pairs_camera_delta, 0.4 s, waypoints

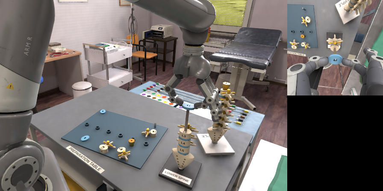R 151 35 687, 1 91 41, 88 19 -44, 36, tips 0 -30 159, 30 95 176, 0 29 160, -30 95 176. Base. Camera 1405, 1 -90 -43

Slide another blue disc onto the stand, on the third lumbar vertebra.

position x=+0 y=+32 z=+16 rotation rx=-5.8 ry=-1.4 rz=+2.9 grip=-15 thumb thumb_x=+0 thumb_y=+12 thumb_z=-5 index index_x=+0 index_y=+0 index_z=+0 middle middle_x=+0 middle_y=-18 middle_z=-8 ring ring_x=+0 ring_y=+0 ring_z=+0 | base forward=+0 left=+0 turn_left=+0.0
